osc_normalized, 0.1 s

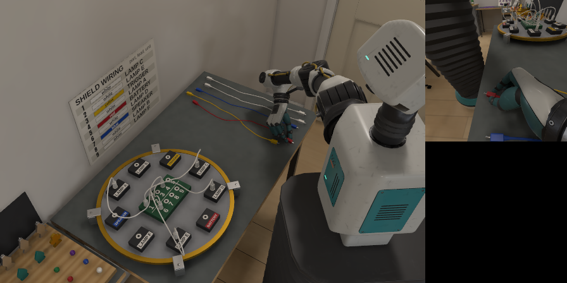R 5 -555 14, -40 47 -78, 76 65 0, 2, tips 16 34 125, 16 58 127, 7 43 74, -10 41 66, -21 39 60. Base. Camera 362 520 1142, -4 -69 -72, -100 6 0

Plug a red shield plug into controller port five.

[0.000, 0.000, 0.000, 0.000, 0.000, 0.000, 1.00, 0.013, 0.057, -0.024, 0.014, -0.055, -0.023, 0.000, 0.000, -0.009, 0.000, 0.001, -0.009, 0.003, 0.000, -0.010, 0.000, 0.000, 0.000]
